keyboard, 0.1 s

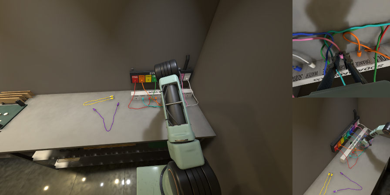R 176 708 713, -3 87 50, -100 0 -7, 14. Base. Head -4 44. Camera 757, 0 69 72, 100 0 0

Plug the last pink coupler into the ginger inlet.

> w4 x14
